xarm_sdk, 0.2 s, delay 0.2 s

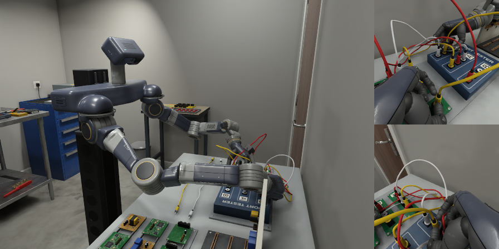R 673 -75 56, -31 65 -70, 90 44 2, 6, tips 17 31 106, 18 61 107, 7 42 71, -10 40 65, -21 39 57. L 549 47 43, -22 -60 -77, -94 34 0, 7, tips 18 -31 106, 18 -61 107, 7 -43 66, -10 -40 63, -21 -39 58. Base. Camera 684 -917 508, -33 91 -26, 94 34 0
right.set_servo_cartesian([673.2, -74.9, 56.3, 178.5, -45.7, 117.4])
right.set_gripper_position(49)
right.move_thumb(17.0, 30.5, 105.8)
right.move_index(18.2, 60.5, 106.5)
right.move_middle(6.8, 41.7, 70.6)
right.move_ring(-9.9, 40.4, 64.8)
right.move_little(-20.7, 38.6, 57.4)
left.set_servo_cartesian([548.7, 47.3, 43.2, -180.0, -39.5, -110.0])
left.set_gripper_position(60)
left.move_thumb(17.7, -30.5, 106.2)
left.move_index(18.1, -61.1, 106.9)
left.move_middle(7.1, -43.5, 66.0)
left.move_ring(-9.8, -40.3, 63.0)
left.move_little(-21.4, -38.7, 57.8)
base.move(0.0, 0.0, 0.0)

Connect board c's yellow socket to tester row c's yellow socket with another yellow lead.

right.set_servo_cartesian([673.0, -73.6, 56.9, 178.7, -44.7, 117.3])
right.move_thumb(17.3, 33.8, 103.8)
right.move_index(18.3, 59.6, 105.2)
right.move_middle(5.9, 43.2, 73.5)
right.move_ring(-10.0, 40.5, 65.0)
right.move_little(-20.6, 38.5, 59.0)
left.set_servo_cartesian([547.7, 46.4, 46.0, -180.0, -38.4, -110.2])
left.set_gripper_position(85)
left.move_thumb(17.2, -29.7, 106.3)
left.move_index(17.7, -64.2, 107.2)
left.move_middle(5.8, -45.5, 82.1)
left.move_ring(-10.5, -41.0, 71.0)
left.move_little(-21.4, -39.7, 62.6)
base.move(0.0, -0.1, 0.0)
